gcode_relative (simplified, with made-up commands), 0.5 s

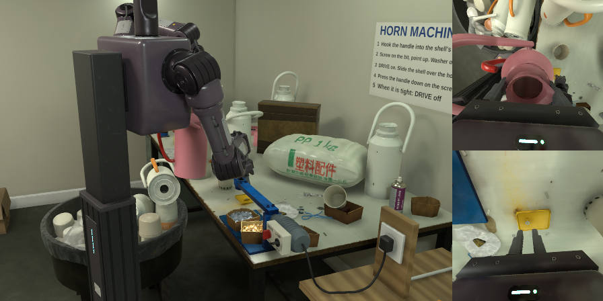R 485 21 60, 23 -7 -97, 28 96 0, 19. L 342 188 380, -5 1 -100, 95 -31 -5, 83. Base. Camera -591 -1148 712, 61 74 -30, 77 -64 0

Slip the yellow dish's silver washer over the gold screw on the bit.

T1 G91 G1 X1.3 Y0.5 Z-28.5 A0.2 B0.5 C-0.5 S18.6
T2 G91 G1 X0.0 Y0.0 Z0.0 A0.0 B0.0 C0.0 S73.4
